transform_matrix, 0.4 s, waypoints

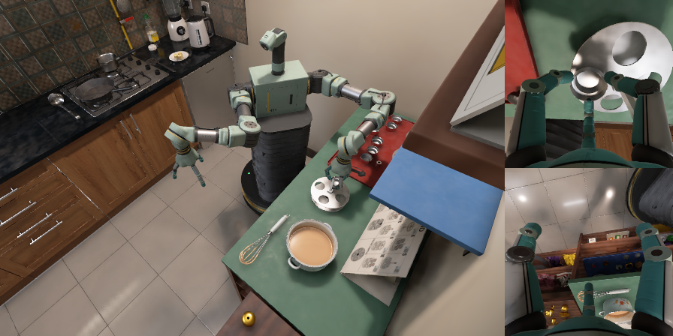R 427 -485 188, 0 0 -100, 0 100 0, 142, tips 0 -82 147, 71 41 147, -71 41 147. L 532 163 72, 0 0 -100, 96 -28 0, 53, tips 0 35 146, 31 -17 146, -29 -17 146. Base. Camera 1181 -296 1069, -63 6 -77, 18 98 -6
right matrix: -1.000 0.000 -0.002 0.427 0.000 1.000 0.001 -0.485 0.002 0.001 -1.000 0.188; gripper: 0.142; thumb: 0.000 -0.082 0.147; index: 0.071 0.041 0.147; middle: -0.071 0.041 0.147
left matrix: 0.284 0.959 -0.003 0.532 0.959 -0.284 0.003 0.163 0.002 -0.003 -1.000 0.072; gripper: 0.053; thumb: 0.000 0.035 0.146; index: 0.031 -0.017 0.146; middle: -0.029 -0.017 0.146
base: 0.000 0.000 0.000

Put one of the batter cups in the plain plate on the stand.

right matrix: -1.000 0.001 0.000 0.427 0.001 1.000 0.001 -0.484 0.000 0.001 -1.000 0.188
left matrix: 0.284 0.959 0.002 0.532 0.959 -0.284 0.001 0.163 0.002 0.001 -1.000 0.065; gripper: 0.037; thumb: 0.000 0.028 0.144; index: 0.021 -0.012 0.143; middle: -0.020 -0.012 0.143
